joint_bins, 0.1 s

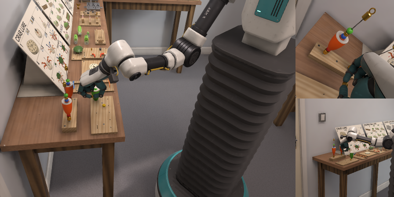R joints 21 8 81 -20 -77 40, 524 -366 89, -7 -5 -100, 73 -69 -1, 1, tips 18 34 107, 19 56 108, 7 45 65, -10 43 58, -22 41 53. Torso joints 449. Base. Camera 949 247 691, -61 -49 -62, -69 72 10

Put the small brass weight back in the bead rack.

135 121 110 111 128 130 0 128 128 128 128 128 128 128 128 128 128 128 128 128 128 128 128 128 128 128
